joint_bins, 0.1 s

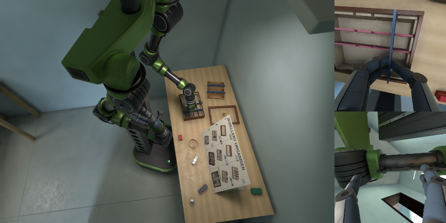R joints 7 -43 129 0 104 0, 66 -219 1421, -76 9 64, -63 8 -77, 126, tips 0 -75 146, 12 74 147, -12 74 147. L joints -17 -30 101 29 -49 117, 257 145 862, -1 14 -99, 44 -89 -13, 0, tips 0 6 144, 12 -8 145, -12 -8 146. Torso joints 841. Base. Camera 354 -552 2184, -18 43 -88, 95 30 -4

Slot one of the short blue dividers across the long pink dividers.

128 128 128 128 128 128 255 128 128 128 128 128 128 128 128 128 131 130 127 130 124 125 0 128 128 128 128 128 128 128 128 128 128 128 128 128
